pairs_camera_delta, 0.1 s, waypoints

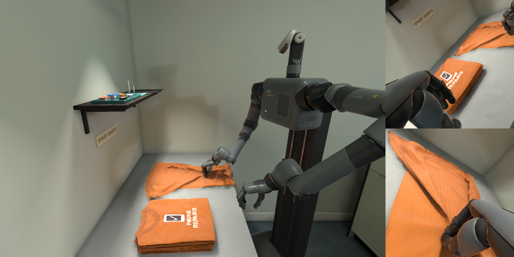R 100 336 1271, 1 96 28, -88 -12 46, 0, tips 16 44 122, 24 51 125, 6 49 124, -13 47 121. L 237 310 743, -6 94 33, 93 17 -31, 28, tips 17 -24 124, 26 -69 125, 6 -69 125, -15 -69 121. Base. Camera 722, -2 -96 -29

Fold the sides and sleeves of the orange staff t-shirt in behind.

R: position x=+0 y=-17 z=-5 rotation rx=+0.3 ry=+0.5 rz=+0.5 grip=+1 thumb thumb_x=+1 thumb_y=-8 thumb_z=+0 index index_x=+1 index_y=+9 index_z=+0 middle middle_x=+0 middle_y=+16 middle_z=+2 ring ring_x=-2 ring_y=+20 ring_z=+2 | L: position x=+0 y=+0 z=+0 rotation rx=+0.0 ry=-0.7 rz=-0.3 grip=-1 thumb thumb_x=+0 thumb_y=+1 thumb_z=-1 index index_x=+0 index_y=+0 index_z=-1 middle middle_x=+0 middle_y=+0 middle_z=+0 ring ring_x=+0 ring_y=+0 ring_z=+0 | base forward=+0 left=+0 turn_left=+0.0
